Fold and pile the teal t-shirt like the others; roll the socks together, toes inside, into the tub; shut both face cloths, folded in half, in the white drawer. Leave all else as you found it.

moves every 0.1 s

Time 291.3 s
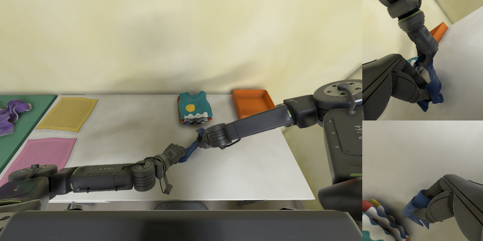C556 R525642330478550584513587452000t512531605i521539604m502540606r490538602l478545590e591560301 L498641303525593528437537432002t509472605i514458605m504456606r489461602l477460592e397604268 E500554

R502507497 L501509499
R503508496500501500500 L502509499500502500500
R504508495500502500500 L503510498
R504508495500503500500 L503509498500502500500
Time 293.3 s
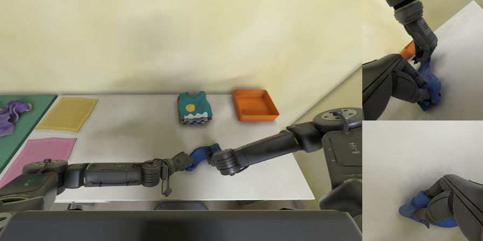C556 R540653314506548588496588452000t512531605i521539604m502540606r490538602l478545590e598574293 L507655298533593519420538454002t509472606i514458605m504456606r489461602l477460592e401605273 E500554

R506502488501507499500 L505504496500506500500
R506502489501507500500 L504503496500505500500
R505501490501506500500 L503502497500505500500
R505501492500505500500 L502502497500504500500
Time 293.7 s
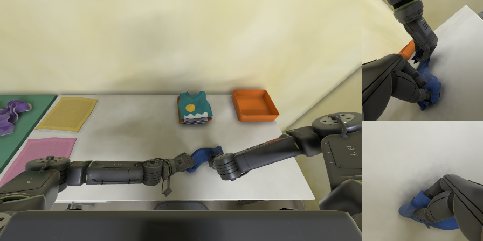C556 R542654310514547587492588454000t512531605i521539604m502540606r490538602l478545590e598576291 L508657297534593516417537459002t509472606i514458605m504456606r489461602l477460592e402604275 E500554

R503500494 L502502498
hold
hold
hold
R499500499 L498499498499500501500
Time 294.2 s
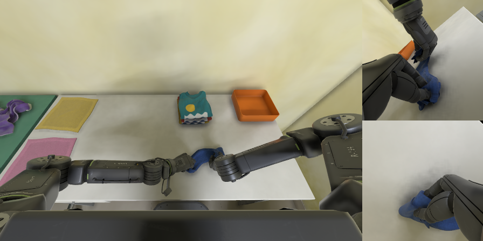C556 R543654309515547587492588453000t512531605i521539604m502540606r490538602l478545590e599577291 L509657297534593516416537461002t509472606i514458605m504456606r489461602l477460592e403604275 E500554

L497499498498500503500t504483494i503505498m499499499r499493501l498493502
R498500499 L496499497498500504500t503502499i502490501m499488500r499481502l497483502
R497500499 L496499497498499505500t503516499i502478501m499478500r500474501l500474501e502492511
R497500499500499500500 L497499497498499505500t502520499i501479499m500482499r501479499l501479499
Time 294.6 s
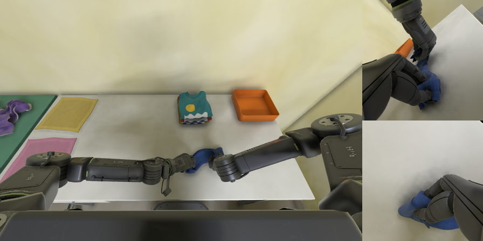C556 R542654309515547587492588453000t512531605i521539604m502540606r490538602l478545590e598577291 L508657296530594514415533460022t512478605i517445606m503442606r488441604l475441594e403602277 E500554

R497500499 L497499497498499505500t501518499i501481498m500485499
R497500498 L496499497498499505500t500508500i501491499m500494500r501494499l502493498
R497500498500499500500 L496499497498499505500t500502500i500496500m500497500
R497500498 L496499497498499505500
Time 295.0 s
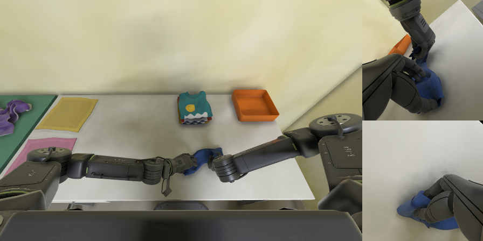C556 R541654308514547587492588453000t512531605i521539604m502540606r490538602l478545590e598578291 L506657295524596512413527458045t512490604i518432605m503432605r489433602l477431592e403600280 E500554

R497500499501499500500e496499504 L496499497497499505500i500501500
R497500499501499500500 L497499498497499504500
R497500499 L497499498497499504500
R497499499500499500500 L497499497498500504500
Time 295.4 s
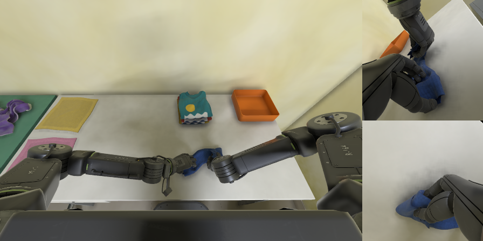C556 R540654308513547587493588454000t512531605i521539604m502540606r490538602l478545590e597578292 L505657294519598509413521456045t512489604i518432605m503432605r490432602l477431591e404599282 E500554

L496498497498500505500
hold
R499500499
hold
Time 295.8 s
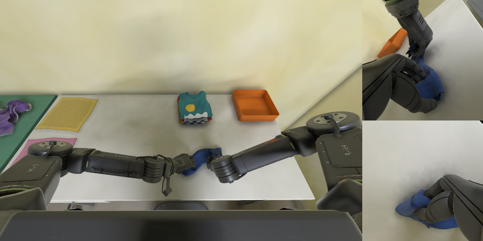C556 R540654308513547587493588454000t512531605i521539604m502540606r490538602l478545590e596578293 L504657294516599507412517456045t512489604i518432605m503432605r490432602l477431591e404597284 E500554

L500500499
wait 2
Rt499493500
Rt498490501
Rt498490501
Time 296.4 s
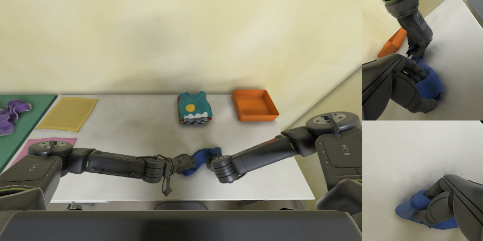C556 R540655308513547587493588454000t511525605i520536603m502537605r490538602l478545590e596578293 L504657294516599507412517456045t512489604i518432605m503432605r490432602l477431591e404598284 E500554

Rt498489500
Rt499490500
Rt499491499
Rt499492499
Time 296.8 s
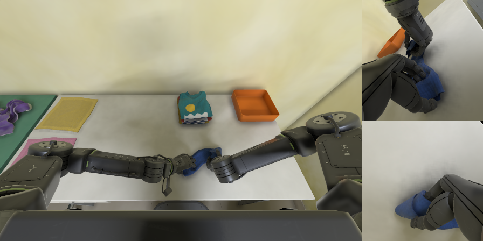C556 R540655308513547587493588454006t509513605i517531601m504533602r490538602l478545590e596578293 L504657294516599507412517456045t512489604i518432605m503432605r490432602l477431591e404598284 E500554

hold
hold
hold
R500500497
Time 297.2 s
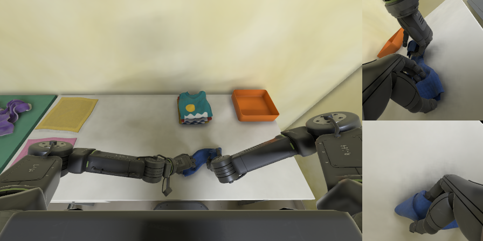C556 R540655308513547587493588454011t508508605i517531601m504533602r490538602l478545590e596578293 L504657294516599507412517456045t512489604i518432605m503432605r490432602l477431591e404598284 E500554

R499501495500499500500
R499501492
R499501491
R499501491499499500500
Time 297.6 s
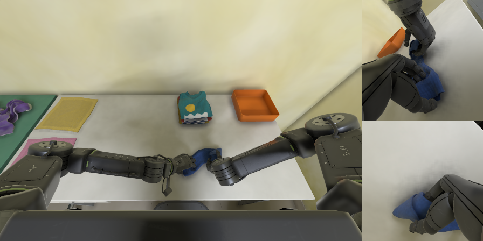C556 R540655306512547587493588453011t508508605i517531601m504533602r490538602l478545590e596579292 L504657294516599507412517456045t512489604i518432605m503432605r490432602l477431591e404598284 E500554

R499501490499498500500 L500499499
R499501490499498500500
R500500489499498500500
R500500489499498500500e497496504
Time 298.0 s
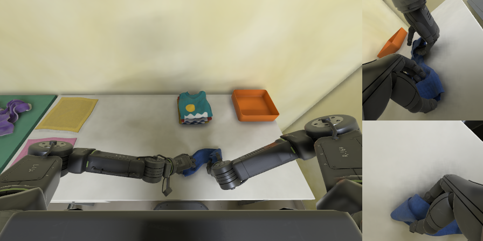C556 R539655303510548587494588452011t508508605i517530601m504533602r490538602l478545590e596579292 L504657294516599507412517456045t512489604i518432605m503432605r490432602l477431591e404598284 E500554

R500499488498497500500e494491509 L500499499
R500499487498497501500e489485515 L500498499
R501499487497497502500e486480518 L500497500
R500498487497497502500e483475522 L500493500500501501500
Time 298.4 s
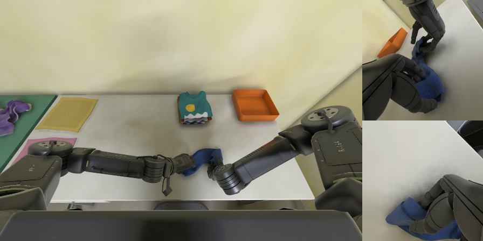C556 R539655299506550586495586450011t508508605i517530601m504533602r490538602l478545590e594576295 L504656294516599507412517456045t512489604i518432605m503432605r490432602l477431591e404597284 E500554

R502497489496497502500e480473521 L500489500499503502500
R503496491496497502500e489475515 L501485500498504504500
R505495493495497503500 L501482501498505504500
R507493493494497504500e517484493 L502481502498506505500
